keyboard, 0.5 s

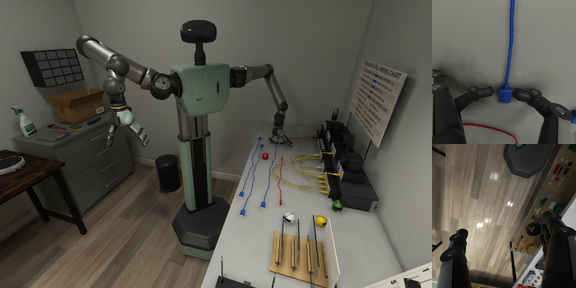R -388 398 792, 0 100 0, 100 0 8, 126, tips 0 -75 145, 23 74 147, 0 74 147, -23 74 147. L 469 764 1439, 8 99 10, -94 4 34, 31, tips 0 25 128, 23 -101 131, 0 -24 130, -23 -101 130. Base. Camera 764, -1 46 89, 100 2 0

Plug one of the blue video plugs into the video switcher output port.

L> x13 thumb 0 -2 0 middle 0 6 -1
